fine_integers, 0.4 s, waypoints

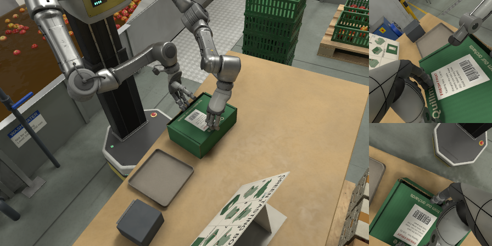R 567 -9 956, 85 0 -52, -52 1 -85, 104, tips 10 -5 134, 25 113 135, 6 124 132, -11 115 130. L 693 32 918, -3 16 -99, -22 96 16, 70, tips 12 -8 134, 25 -94 135, 9 -94 135, -11 -94 132. Base. Camera 1226 -573 1812, -52 41 -75, 70 70 -10
56688,-860,95589,-15887,16097,-8885,10370,951,-480,13409,2454,11333,13452,554,12415,13156,-1149,11502,13006,69294,3151,91782,3502,-31018,-2515,6979,1156,-789,13424,2481,-9382,13505,852,-9394,13493,-1129,-9411,13157,0,0,0

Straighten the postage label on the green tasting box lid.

51497,-8601,99218,-16070,16129,-8943,10223,934,-487,13405,2446,10853,13449,673,11362,13454,-1171,10836,13093,64719,5015,91183,3556,-30927,-2742,7326,1136,-758,13416,2477,-9380,13508,611,-9989,13709,-1131,-9395,13156,-3,-3,0
